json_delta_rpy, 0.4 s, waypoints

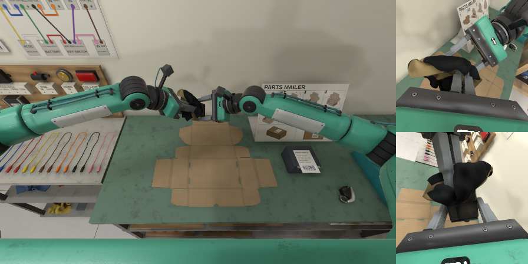R 615 -4 291, 33 80 -51, 83 0 55, 63. L 586 23 329, 37 -72 -59, -88 -47 1, 3. Base. Head 0 50. Camera 132 1 739, 64 0 -77, 0 -100 0

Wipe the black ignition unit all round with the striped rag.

{"right": {"position": {"x": -0.8, "y": 0.3, "z": 1.8}, "rotation": {"roll": 0.8, "pitch": 0.2, "yaw": 0.2}, "grip": 0.49}, "left": {"position": {"x": 17.3, "y": -0.7, "z": 4.2}, "rotation": {"roll": 0.1, "pitch": 0.2, "yaw": 0.0}, "grip": 0.02}}
